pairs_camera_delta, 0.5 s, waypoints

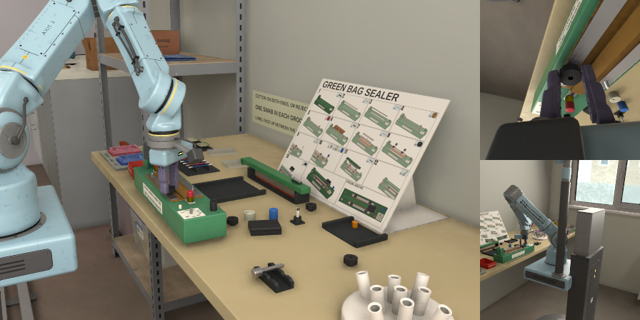R -156 57 1010, 0 96 28, 46 -25 85, 23. Base. Camera 417, 0 -96 -28

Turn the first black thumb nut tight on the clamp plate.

position x=+2 y=+2 z=+1 rotation rx=-0.1 ry=-6.3 rz=-1.8 grip=+15 | base forward=+0 left=+0 turn_left=+0.0
